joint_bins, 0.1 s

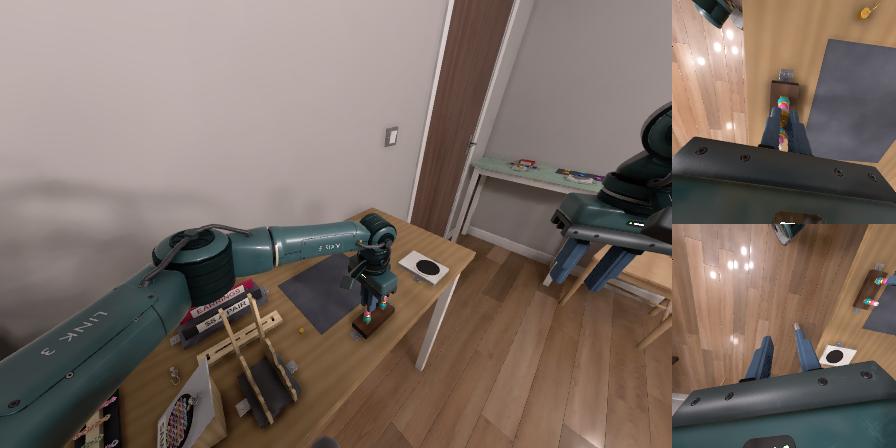R joints 90 79 -62 115 -77 115 -116, 350 -373 300, 1 0 -100, 42 91 1, 31. L joints 86 -7 -97 61 -91 82 -169, 485 -97 91, 0 0 -100, 84 55 0, 11. Torso joints 440. Base. Camera 119 -4 541, 86 -3 -52, -4 -100 0

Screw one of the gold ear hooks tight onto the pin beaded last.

128 128 128 128 128 128 128 74 128 128 128 128 128 128 128 65 128 128 128 128
